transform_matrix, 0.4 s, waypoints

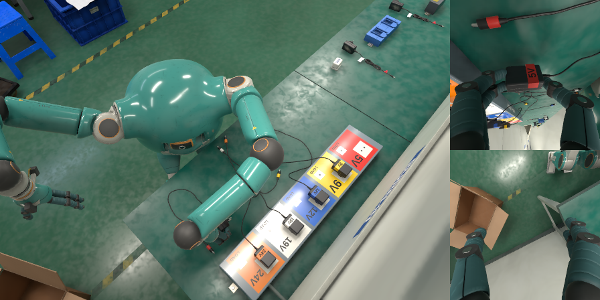R 337 -419 1001, 0 0 -100, 0 100 0, 126, tips 0 -75 146, 12 74 147, -12 74 147. L 471 40 861, -29 38 -88, -93 -34 16, 54, tips 0 35 145, 12 -37 146, -12 -35 146. Base. Camera 764 13 1841, -49 11 -86, 27 96 -3
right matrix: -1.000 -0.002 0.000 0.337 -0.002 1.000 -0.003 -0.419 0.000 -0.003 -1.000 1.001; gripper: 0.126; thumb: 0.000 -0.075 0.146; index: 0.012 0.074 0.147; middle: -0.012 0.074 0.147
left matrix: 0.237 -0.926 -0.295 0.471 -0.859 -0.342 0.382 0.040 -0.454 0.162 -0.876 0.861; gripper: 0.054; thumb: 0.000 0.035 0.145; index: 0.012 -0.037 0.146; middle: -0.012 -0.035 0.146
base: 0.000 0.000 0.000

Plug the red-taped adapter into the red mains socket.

right matrix: -1.000 -0.002 0.000 0.336 -0.002 1.000 -0.003 -0.419 0.000 -0.003 -1.000 1.001
left matrix: 0.327 -0.931 -0.163 0.491 -0.936 -0.342 0.077 0.105 -0.127 0.128 -0.984 0.929; gripper: 0.039; thumb: 0.000 -0.001 0.132; index: 0.012 -0.005 0.137; middle: -0.012 -0.006 0.138
